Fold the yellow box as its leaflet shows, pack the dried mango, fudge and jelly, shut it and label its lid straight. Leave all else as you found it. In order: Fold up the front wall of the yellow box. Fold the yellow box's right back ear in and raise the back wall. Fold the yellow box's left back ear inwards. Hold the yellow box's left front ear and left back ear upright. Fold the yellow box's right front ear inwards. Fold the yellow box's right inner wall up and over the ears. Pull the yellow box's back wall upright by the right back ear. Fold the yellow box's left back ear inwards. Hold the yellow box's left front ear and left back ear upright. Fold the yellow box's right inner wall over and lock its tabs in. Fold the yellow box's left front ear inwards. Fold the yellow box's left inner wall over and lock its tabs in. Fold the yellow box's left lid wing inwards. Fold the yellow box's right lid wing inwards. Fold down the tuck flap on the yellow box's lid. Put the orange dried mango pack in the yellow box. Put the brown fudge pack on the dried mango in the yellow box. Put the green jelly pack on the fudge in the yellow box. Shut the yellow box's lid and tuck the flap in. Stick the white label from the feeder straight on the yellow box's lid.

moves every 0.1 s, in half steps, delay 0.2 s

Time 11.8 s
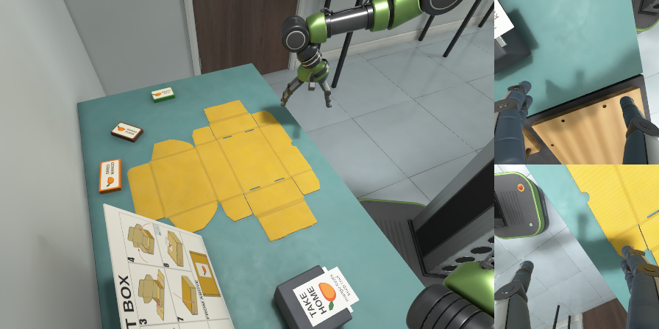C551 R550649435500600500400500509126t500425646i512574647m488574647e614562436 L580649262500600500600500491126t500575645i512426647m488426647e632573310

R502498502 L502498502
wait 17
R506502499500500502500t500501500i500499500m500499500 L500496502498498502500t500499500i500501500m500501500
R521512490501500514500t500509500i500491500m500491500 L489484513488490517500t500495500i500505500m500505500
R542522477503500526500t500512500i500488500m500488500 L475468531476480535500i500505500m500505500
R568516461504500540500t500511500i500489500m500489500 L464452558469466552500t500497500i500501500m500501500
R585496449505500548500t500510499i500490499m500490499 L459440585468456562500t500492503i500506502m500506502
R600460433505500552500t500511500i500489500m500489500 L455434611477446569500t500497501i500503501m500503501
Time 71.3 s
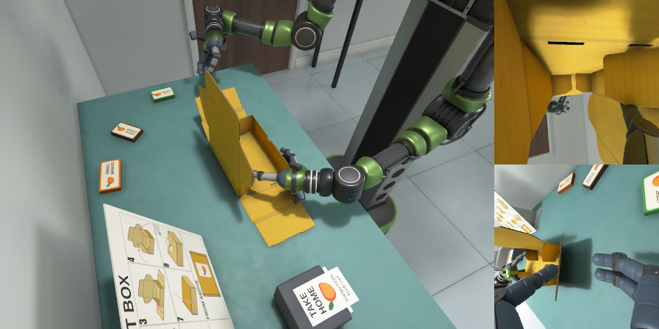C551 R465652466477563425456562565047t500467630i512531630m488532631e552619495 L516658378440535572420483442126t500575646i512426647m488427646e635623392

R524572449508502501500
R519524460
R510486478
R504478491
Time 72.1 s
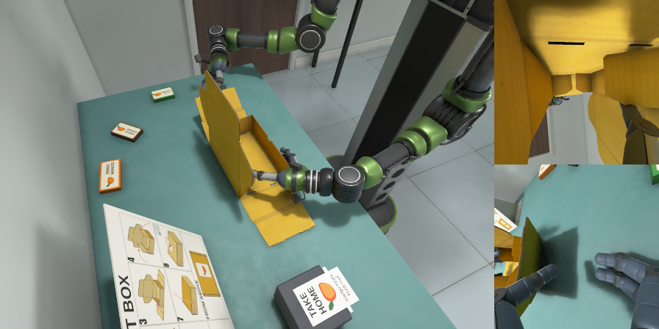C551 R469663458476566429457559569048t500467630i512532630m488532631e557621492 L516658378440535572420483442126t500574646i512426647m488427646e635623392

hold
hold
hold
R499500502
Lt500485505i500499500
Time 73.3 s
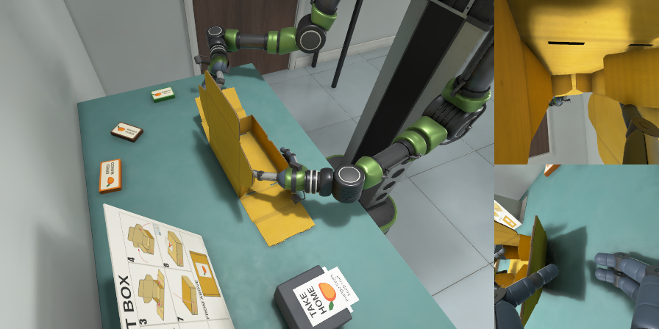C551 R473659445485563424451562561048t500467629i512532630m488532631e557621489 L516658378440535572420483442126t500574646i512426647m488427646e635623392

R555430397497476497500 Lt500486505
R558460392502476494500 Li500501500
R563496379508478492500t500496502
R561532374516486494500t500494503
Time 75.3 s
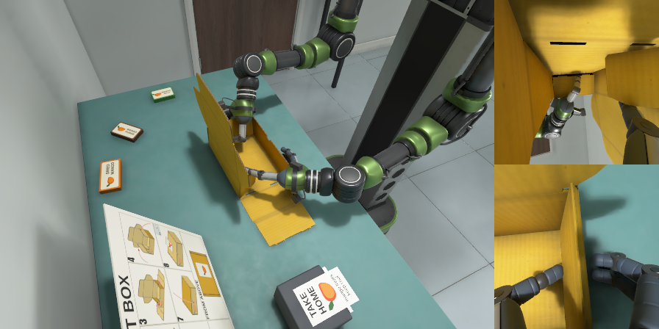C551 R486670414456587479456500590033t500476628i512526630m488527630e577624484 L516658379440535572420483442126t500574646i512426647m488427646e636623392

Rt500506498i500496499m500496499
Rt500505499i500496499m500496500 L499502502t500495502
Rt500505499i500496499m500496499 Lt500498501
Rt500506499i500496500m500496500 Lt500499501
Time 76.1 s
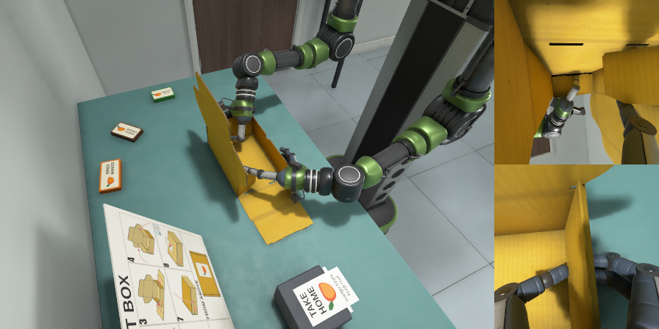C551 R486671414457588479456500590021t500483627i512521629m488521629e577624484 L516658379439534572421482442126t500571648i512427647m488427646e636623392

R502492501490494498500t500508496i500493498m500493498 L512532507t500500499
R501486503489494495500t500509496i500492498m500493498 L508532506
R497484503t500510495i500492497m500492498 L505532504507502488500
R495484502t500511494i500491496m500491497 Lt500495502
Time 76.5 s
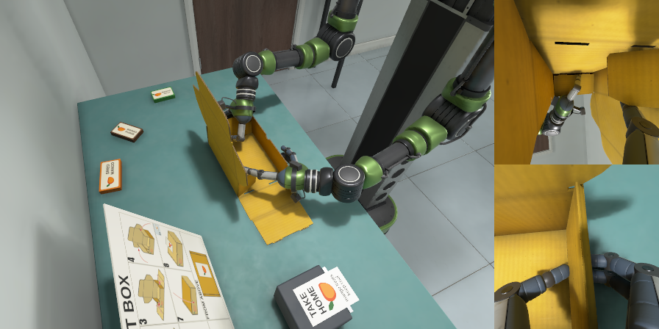C551 R486670414457587476455503589018t500484627i512520630m488520629e577624485 L516658380441534573420485442126t500577644i512427647m488427646e636623392

R495486502498498499500t500512493i500491496m500491496 Lt500494503i500499500
Rt500513492i500491496m500491496 Lt500493503
R496492500i500491496m500490496 Lt500492504
Rt500514492i500490496
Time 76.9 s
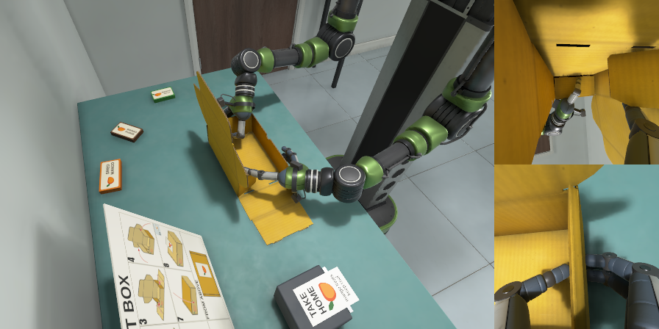C551 R486668415459587473454505588015t500485628i512517630m488518630e576624484 L517658379441534573420484442126t500578644i512426647m488427646e636623392

Rt500514491 Lt500491504
Rt500515490i500489495m500489495 Li500501500
Lt500490504
Rt500516489i500488494m500488494 Lt500490504
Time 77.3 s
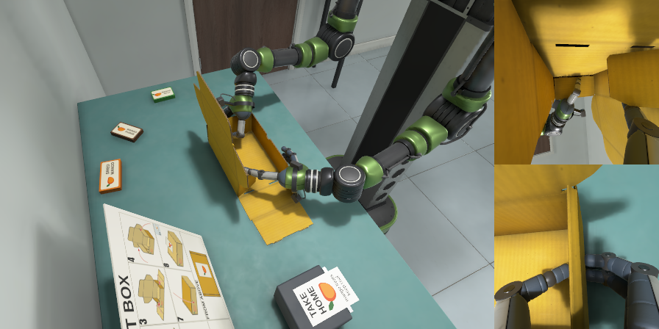C551 R486668415459587473454505588014t500485628i512517630m488517630e576624484 L517658379441534573420484442126t500578644i512426647m488427646e636623392

R498488499 Lt500489504
R498484499t500517488i500488494m500488494
R498482499 Lt500489504
Lt500490504
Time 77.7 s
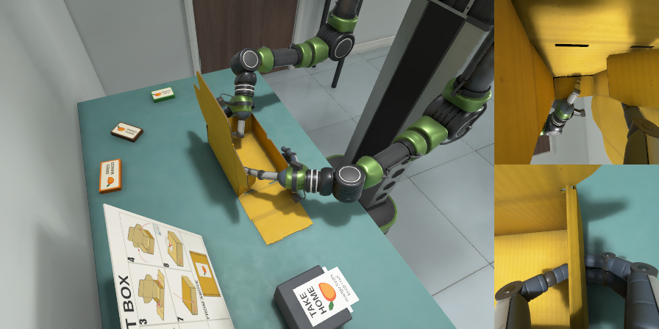C551 R486668415459587473454505588014t500486628i512516630m488517630e577624484 L516658379440534573420484442126t500576645i512427647m488427646e636623392

Lt500490504
hold
hold
R496508498t500515489 L509512493495500496500t500489505i500499500
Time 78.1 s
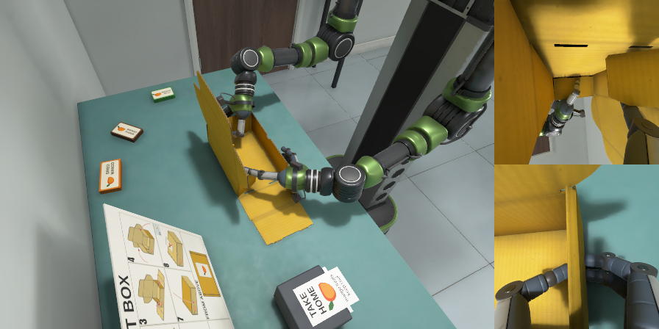C551 R486668415459587473454505588013t500486628i512517630m488517630e577624484 L516658379440534572420483442126t500576645i512427647m488427646e636623392

R496526498t500513492i500491496m500491496 L517494481479498508500
R498534499502502501500t500511494i500493497m500492497 L526486485466498518500m500499500
R502534501506504502500t500509495i500494498m500494498 L530478496461498525500
R504528502511506505500t500506496i500495498m500495498 L533470505468498519500t500505498
R504532502515508506500t500505497i500496499m500496499 L527466509t500509496
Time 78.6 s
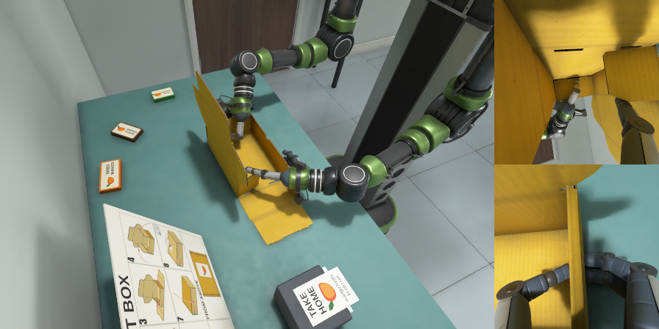C551 R485671415458587474454504589010t500488627i512516629m488516629e576624484 L519657377436541565423467445123t500566650i512425647m488426646e640622395

R504534500516510509500t500503499i500497499m500497499 L518460508494500504500
R505532498515510511500t500502500i500497499m500497499 L515460506t500501497i500505500m500505500
R505532498515510511500m500497500 L514466504t500490499i500513500m500513500
R505530498511508509500 L512474503t500489500m500512500
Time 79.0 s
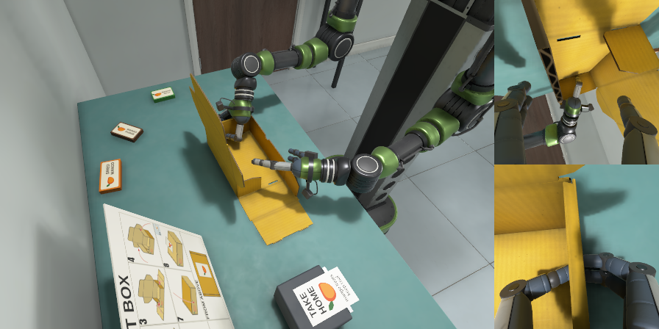C551 R485672415455588483458496591006t500492626i512515629m488515629e576624484 L523651378434543562425459448126t500573646i512427647m488427646e645621398

Rt500500501i500497500 L507482503t500489500i500511500m500512500
Lt500489500i500511500m500512500
Lt500489500i500511500m500512500
Lt500489500i500511500m500512500
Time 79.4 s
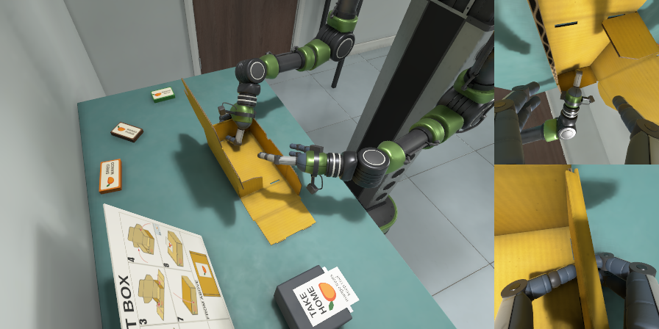C551 R485673415451587490462489592005t500492625i512514629m488515627e577624484 L525647379434543562425459448104t500561646i512440647m488441647e647620399

R504520502500500500500 Lt500491500i500504500m500505500
Lt500496500i500504500m500504500
Lt500500499i500501500m500501500
Lt500497500i500504500m500505500
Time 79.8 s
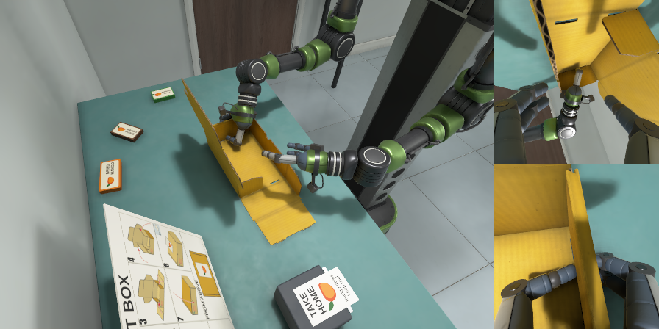C551 R485673415451587490462489592005t500492625i512514630m488515627e577624484 L525647379434542562425459448081t500549646i512450647m488452647e647620399

Lt500498500i500503500m500502500
Lt500497500i500502500m500502500
L499500497t500499500i500501500m500499500
hold
Lt500501500
hold
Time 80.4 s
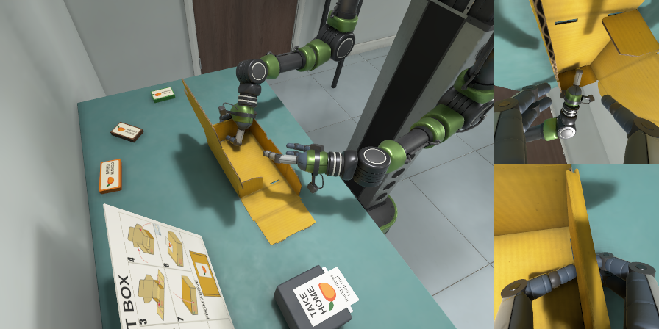C551 R485673415451587490462489592005t500492625i512514630m488515627e577624484 L525647378434542562425459448076t500546646i512454647m488455647e647620399

hold
R504500502490494493500t500504499i500494498m500494500
R504482502479488489500t500509495i500489495m500490498
R504474502475486487500t500511493i500488494m500488496
R502470501477488492500t500512492i500488494m500487495
R504474502485490495500m500487494 Li500501500
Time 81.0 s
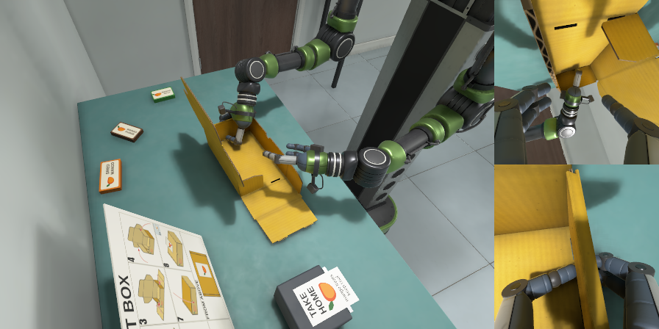C551 R485672415456588481457498590003t500493626i512513630m488514629e577624484 L524647378434542562425459448076t500547646i512454647m488455647e647621399

R504480502488494497500i500487493
R504488502
R502494501496498498500 Li500502500
hold
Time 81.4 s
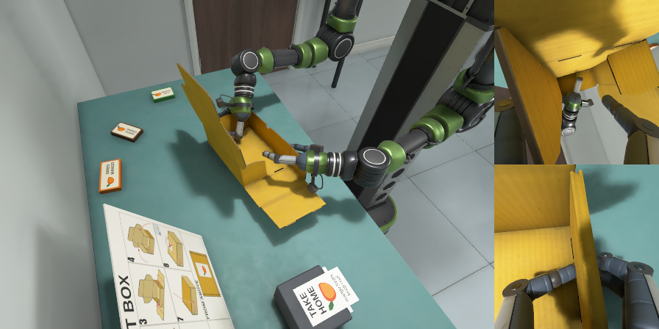C551 R485668415459587473454505589003t500493626i512513630m488513629e577624485 L525647378434542562425459448076t500547646i512453647m488455647e647620399

hold
R502498501498498499500
Li500503499
R502504501t500509495i500490495m500490495
R502516501t500507496i500492496m500492496
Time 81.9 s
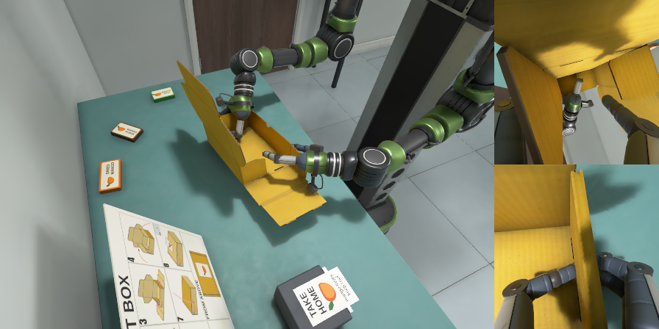C551 R485668415459587473454506589003t500493626i512513630m488513629e577624484 L525647378434543562425460448075t500547646i512455646m488455647e647620399

R502530501500498500500t500505498i500493497m500493497
R502538501504500502500t500504498i500494497m500494497 Li500501500
R502538501507504503500t500503498m500495497
R502530501512508507500t500503498i500495497 Li500500501
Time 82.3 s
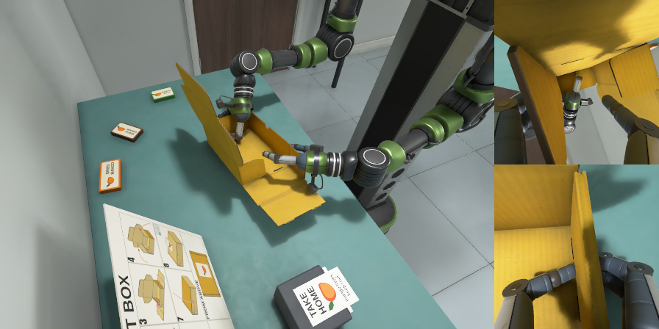C551 R485672415459587473454505589004t500492627i512514631m488513629e576624484 L525647378434543562425459448075t500547646i512456646m488455647e647620399

R504530502517510507500t500503499i500496498m500496499 Li500499501
R504530502517510507500m500497501
R506532502515508506500t500502500
R505532504511508505500
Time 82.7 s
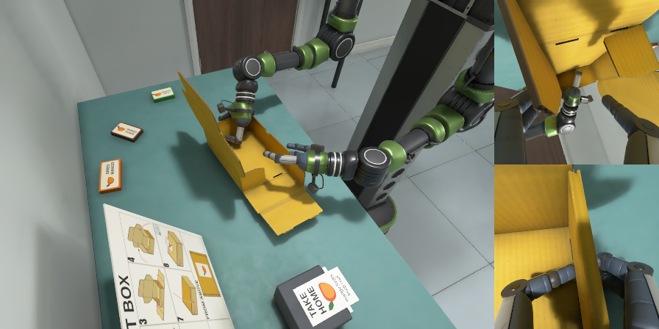C551 R485673414453587484459495591004t500492625i512513630m488514627e577624484 L525647378434542562425459448075t500547646i512455647m488455647e647620399

R505530504507506503500
hold
Rt500501501
hold
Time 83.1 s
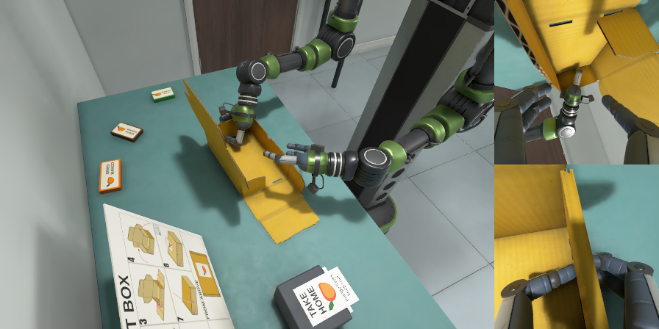C551 R485673414450586489461490592004t500492625i512513630m488514627e577624484 L525647378434542562425459448075t500547646i512455647m488455647e647620399

hold
R498524504496492505500
R495518502492486509500
R494516504487484516500
R495516502483490519500 L497500501
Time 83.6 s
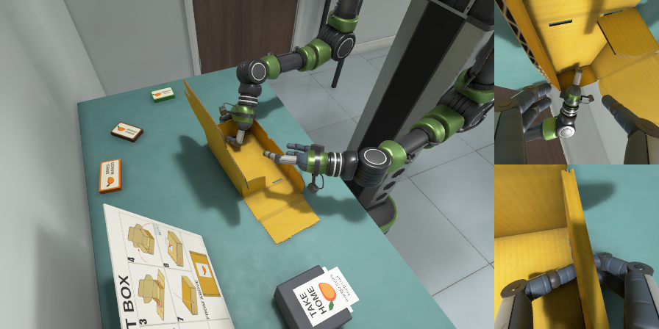C551 R484673414449585486459490590004t500492625i512513630m488514627e577624484 L525647378434542562425459448075t500547646i512455647m488455647e647621399

R495518502484494517500
R495520502487498516500
hold
hold
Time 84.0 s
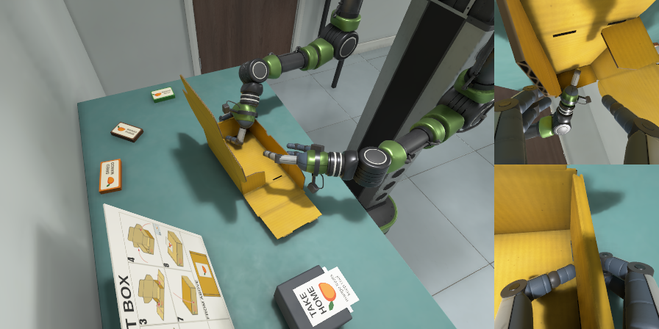C551 R484673414444580478455493589004t500492625i512514630m488513626e580624486 L525647379434542562425459448075t500547646i512455647m488455647e647621399

hold
hold
R496520500499502513500
R494520498501508518500
R493522497504512521500
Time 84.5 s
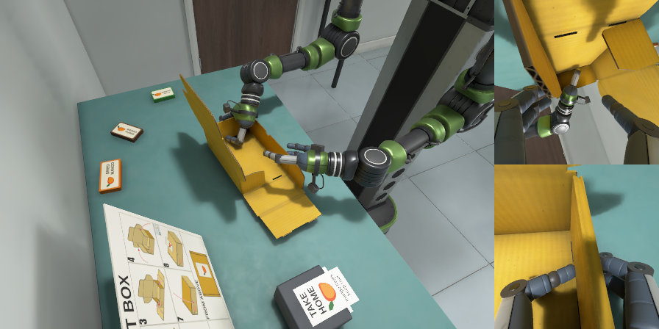C551 R484673414443579479456492589004t500492625i512514630m488513626e581624487 L525647379434542562425459448075t500547646i512455647m488455647e647620399

R493522497504512521500
R493524497501508518500
R493524497500506515500
hold
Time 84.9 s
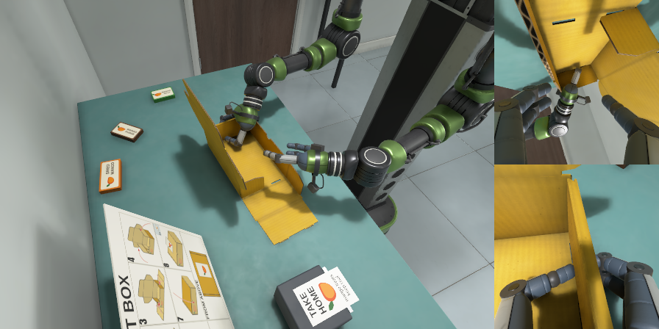C551 R483673414437576485461486591004t500491626i512512630m488512627e582624487 L525647379434542562425459448075t500547646i512455647m488455647e647620399

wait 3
Rt500502500i500499499m500499501
Rt500500499i500499500m500499500
R494522498497504512500t500498500i500502500m500501500
R496520498496504509500t500498500i500502500m500502500
R498518499
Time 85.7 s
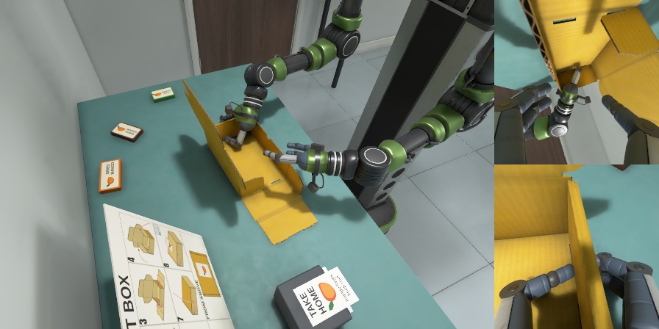C551 R483672414437576485461486591005t500490626i512513630m488512627e582624487 L525647379434542562425459448075t500547646i512455647m488455647e647620399

R498516499499502508500
R500512500499502506500
R500510500
R502508501498502504500
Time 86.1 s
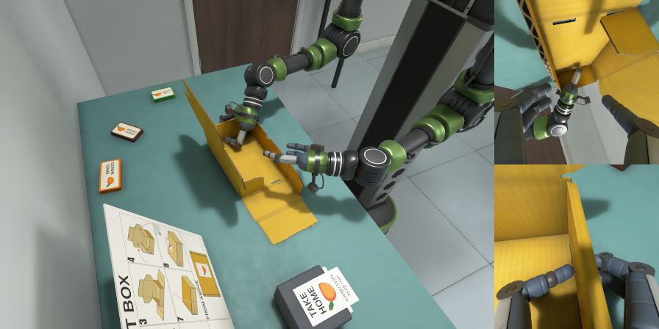C551 R483672414436576484461486591009t500488626i512515630m488514627e582624487 L525647379434542562425459448075t500547646i512455647m488455647e647621399

R502506501m500499500
Rm500498500
hold
Rm500498500
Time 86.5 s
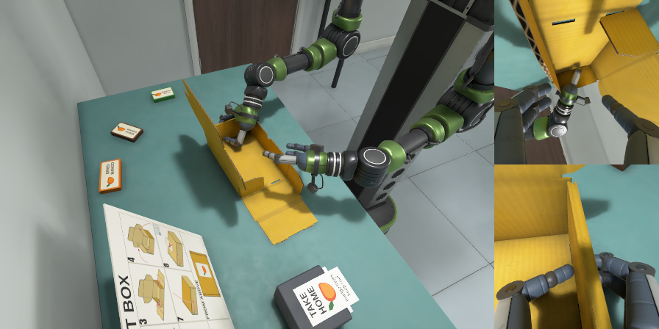C551 R483672414437576484461487591009t500488626i512515630m488514627e582624488 L525647378434542562425459448075t500547646i512455647m488455647e647621399

hold
Rm500498500
hold
R502500501500500500500t500497500i500503500m500501499
R503490503500498491500
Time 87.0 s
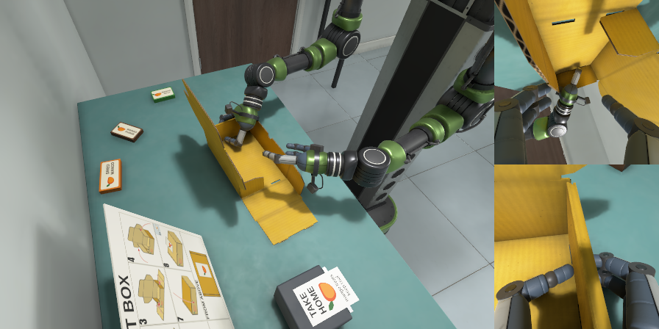C551 R483672414436576484461486591008t500488626i512515630m488513628e582624488 L525647378434542562425459448076t500547646i512454647m488455647e647620399

R501480503497496481500t500497500
R501472503494492473500
R501472503494488469500t500500501
R502480501493486471500t500501500
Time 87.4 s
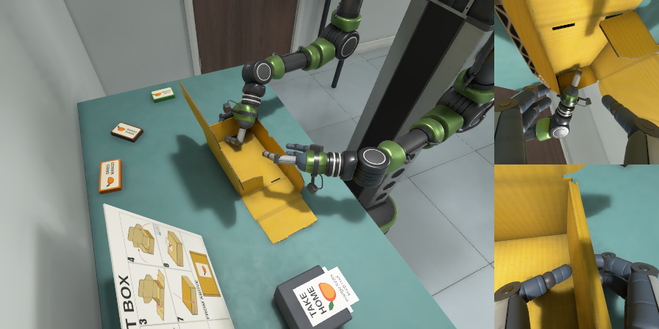C551 R483670414445582482458492590015t500485626i512517630m488516628e580624486 L524647378434542562425459448076t500547646i512454647m488455647e647621399

R502484501494490478500
R502492501497494486500m500496499
hold
R502498501499498497500m500495498
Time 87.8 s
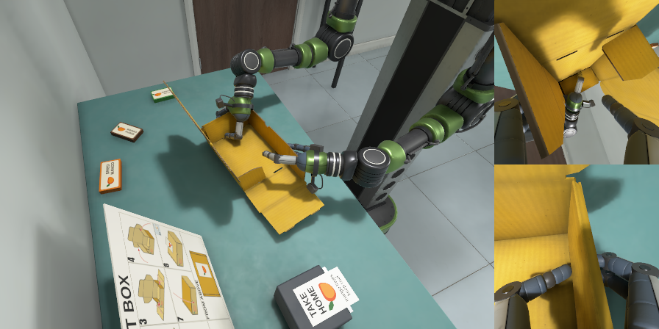C551 R483668414456587477453499588015t500485627i512518630m488517628e575624484 L524647378434543562425459448076t500547646i512454647m488455647e647620399

Li500501499
Rm500494498
Ri500499500
Rm500494498
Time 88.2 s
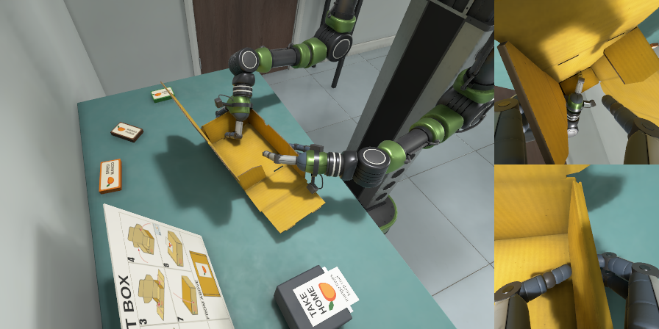C551 R483668414457587477452499588014t500485627i512518630m488516628e575624483 L525647378434543562425459448076t500547646i512454646m488455647e647620399

Rm500494497
R502500501499500502500t500501500i500499500m500493497 Li500501501
R504506502498504514500
R504514500499508528500t500502500m500493497
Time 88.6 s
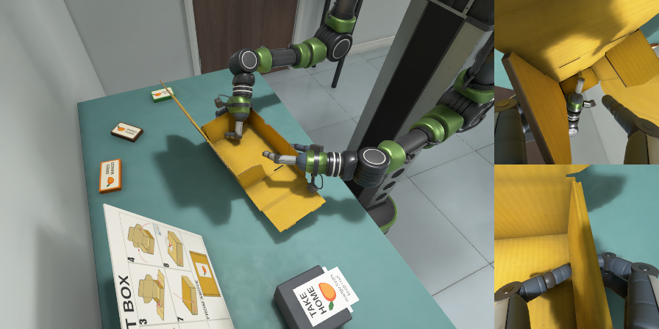C551 R483668414457587477452499588013t500485627i512517630m488515628e575624483 L525647378434543562425459448076t500547646i512454646m488455647e647620399

R504520500498510536500
R503520499497510538500
R502518501495508533500t500501499m500496497 Li500500499
R499516502493506525500 Li500500499
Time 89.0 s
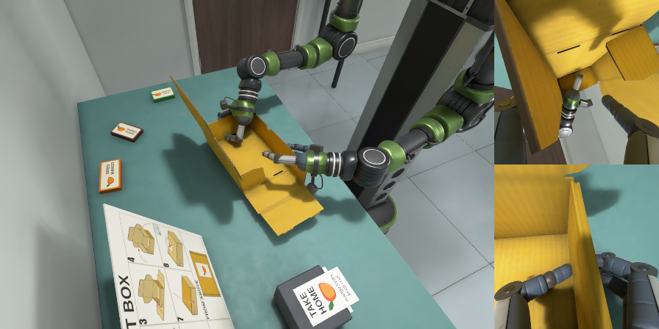C551 R483670414442579479458492590011t500487627i512517630m488512627e581624487 L525647378434543562425459448075t500547646i512455647m488455647e647620399

R499512502495502517500m500497497 Li500499500
R501512503495500511500 Li500500501
R502514501
Rm500498499 Li500501500
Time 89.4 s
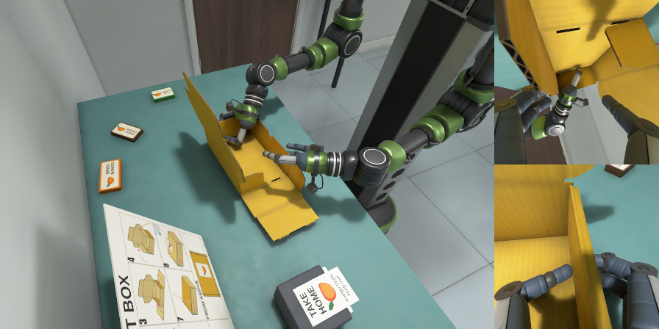C551 R482671414434572480461490591010t500487626i512517630m488511626e584624489 L525647378434542562425459448076t500547646i512454646m488455647e647620399

hold
Rm500499500
hold
Rt500498502m500502503
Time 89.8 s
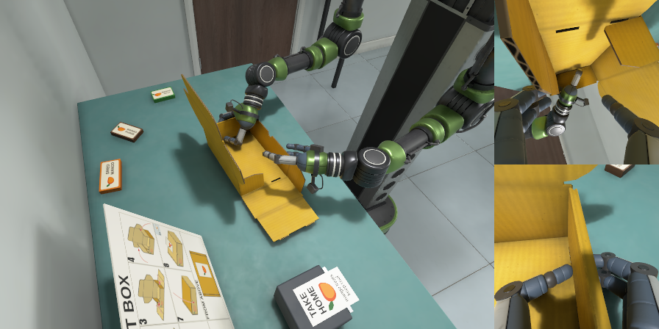C551 R482671414434573480461489591010t500487626i512517630m488512626e584624489 L525647378434542562425459448075t500547646i512455647m488455647e647620399

R503512503494500508500t500496503i500495500m500504504
R502510505495502507500t500496503m500504504
R501508507m500503502
R502508505496502505500t500499501i500501500m500501501
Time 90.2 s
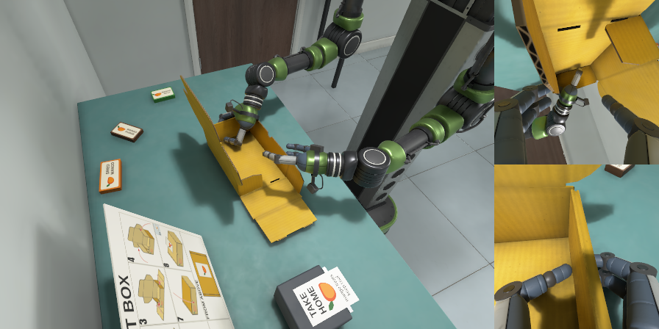C551 R482671414434573481462489592013t500484629i512513631m488515630e584624489 L525647378434542562425459448075t500547646i512455647m488455647e647620399

R503508503499502502500t500507497i500496498m500495498
R503510503504502495500t500514492i500491495m500489495
R504512502511502490500t500517488i500487493m500487493
R502514501517504481500t500512492i500488493
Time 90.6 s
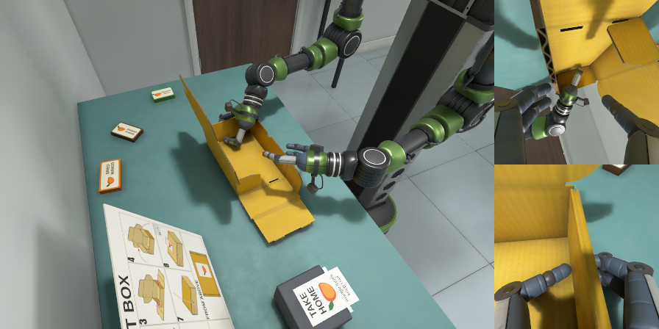C551 R482672415435574483463489592006t500488627i512512630m488512629e583624488 L525647378434542562425459448075t500547646i512455647m488455647e647621399

R500516500520506474500t500512493i500487493m500489495
R500522500522506468500
R501526503525504467500
R501526503525504467500
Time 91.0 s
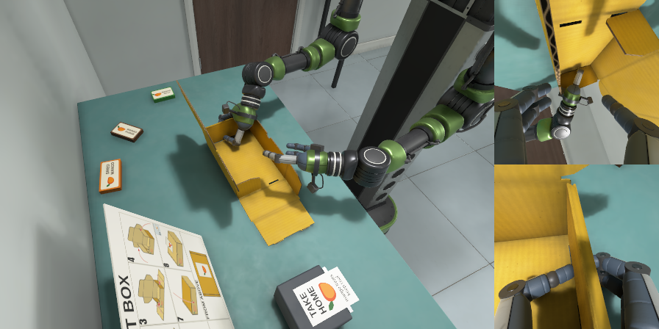C551 R482672415442581491464484592003t500490626i512510629m488510629e579624485 L525647379434542562425459448075t500547646i512455647m488455647e647620399

R501522503520502474500t500511493i500488495
hold
R502520505
hold
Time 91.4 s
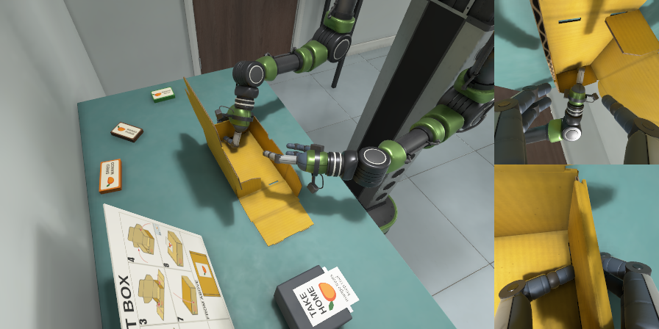C551 R482673415454589500463480591002t500492624i512511628m488511629e572623480 L525647379434542562425459448075t500547646i512455647m488455647e647620399

hold
R503514503501500487500t500509496i500488496m500490495 L510484533484514497500
R503510503498500480500t500506499i500491498m500492497 L520466565467528496500
R503508503495498472500t500504500i500492499m500494498 L528452597444544498500
R503506503494496469500t500503500i500493499m500495498 L529448610433556499500
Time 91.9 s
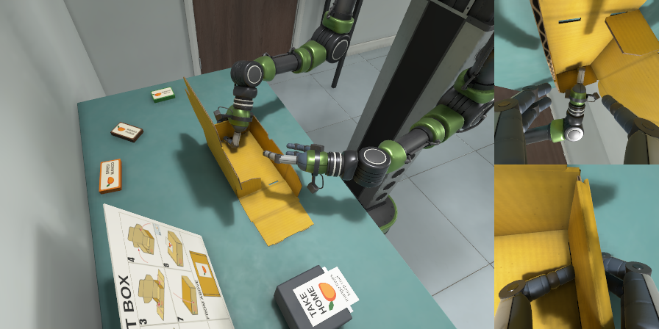C551 R483673415456590500462481590002t500491624i512511628m488511629e570623479 L526646381436545562423458452075t500547646i512455647m488455647e648620399

R503506503494494469500t500503500i500494499m500495498 L527448614423566502500
R503506503495494472500t500503500m500496498 L529454610418570504500
R503506503496496479500t500502500i500495499 L528462601415574509500
Ri500496499m500497498 L527474590414578513500
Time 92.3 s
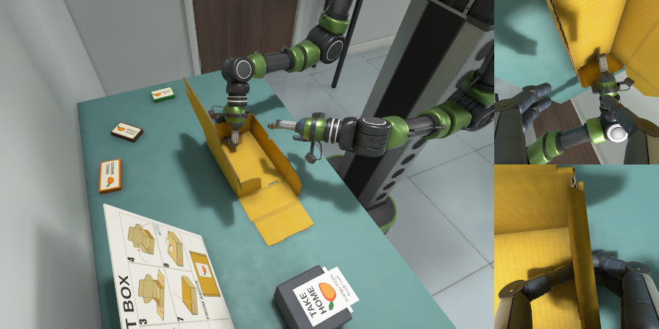C551 R483673415470595496458491590004t500490626i512511629m488511630e565622477 L530639398455569557415448496075t500547646i512455647m488455647e651620393

L514488574416580518500
L496500559417582521500
L463516541421580522500
L432528527425578522500
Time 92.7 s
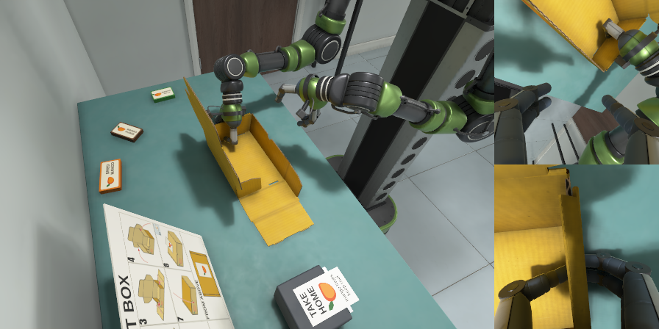C551 R483673415476597494456495590004t500490626i512511629m488512630e563622477 L534635413470590530434457562075t500547646i512455647m488455647e643622386

L399538511434572522500
Ri500497499 L382542501441566520500
Rm500498499 L380542490453554517500
L391538485463542515500
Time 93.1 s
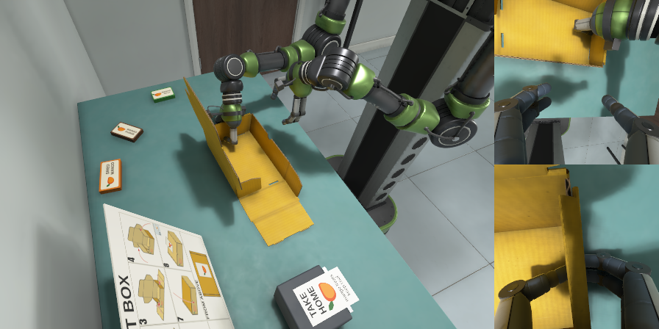C551 R483673415477597494456495590004t500490626i512511629m488512630e563622477 L523640415467594508467480592075t500547646i512455647m488455647e624624386

L418528484476528509500
L446520488486518507500
L473510493
hold
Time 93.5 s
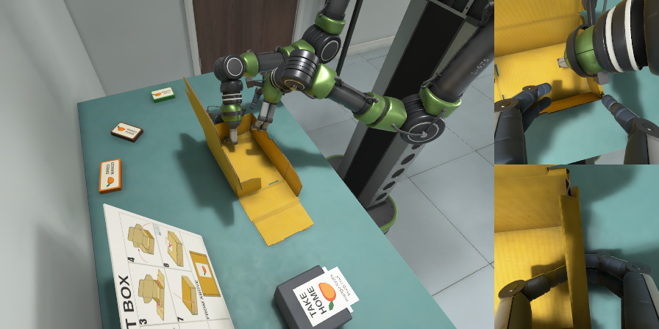C551 R483673415477597494456495590005t500490626i512511629m488512630e563622477 L506646413461592498490499600075t500547646i512455647m488455647e610622388

hold
L500500500
hold
hold
hold
